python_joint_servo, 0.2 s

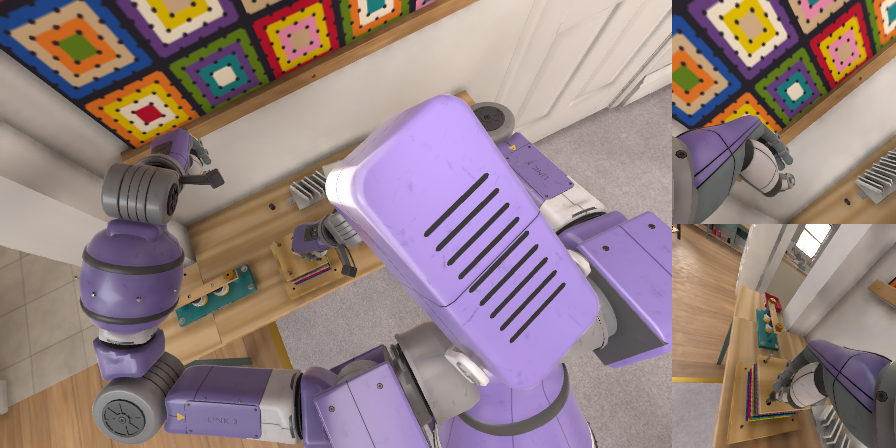R joints 106 5 -89 110 52 -68 51, 369 193 149, 0 1 -100, 51 86 1, 0, tips 16 46 124, 25 55 126, 6 50 125, -10 43 56. L joints 125 69 -65 109 77 -82 33, 528 296 399, 17 0 -98, -98 9 -17, 11, tips 14 -34 124, 23 -60 125, 7 -60 125, -10 -40 66. Torso joints 426. Base. Camera 108 122 926, 37 0 -93, -40 -90 -16
right.servo_j([1.844, 0.089, -1.561, 1.923, 0.905, -1.180, 0.884])
right.gripper.move(0.000)
right.move_thumb(0.016, 0.046, 0.124)
right.move_index(0.025, 0.055, 0.126)
right.move_middle(0.006, 0.050, 0.125)
right.move_ring(-0.010, 0.043, 0.056)
left.servo_j([2.181, 1.201, -1.129, 1.898, 1.339, -1.433, 0.581])
left.gripper.move(0.011)
left.move_thumb(0.014, -0.034, 0.124)
left.move_index(0.023, -0.060, 0.125)
left.move_middle(0.007, -0.060, 0.125)
left.move_ring(-0.010, -0.040, 0.066)
torso.move(0.426)
base.move(0.000, 0.000, 0.000)

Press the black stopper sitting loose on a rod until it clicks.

right.servo_j([1.846, 0.081, -1.562, 1.913, 0.912, -1.186, 0.879])
right.move_thumb(0.017, 0.058, 0.119)
right.move_index(0.022, 0.045, 0.122)
right.move_middle(0.005, 0.044, 0.122)
left.servo_j([2.181, 1.201, -1.129, 1.897, 1.339, -1.432, 0.580])
left.move_middle(0.007, -0.059, 0.125)
left.move_ring(-0.010, -0.041, 0.065)
